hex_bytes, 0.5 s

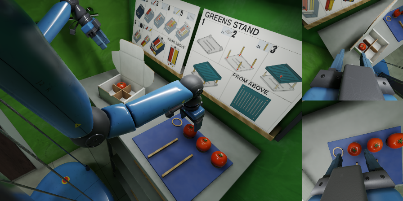R 201 535 457, 24 96 17, 55 1 -84, 70. L -210 395 833, 60 80 -3, -6 0 -100, 50. Base. Camera 631, 5 68 73, 100 -7 0

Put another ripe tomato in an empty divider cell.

81784280B7E57F7827415800800800800800800769800800800
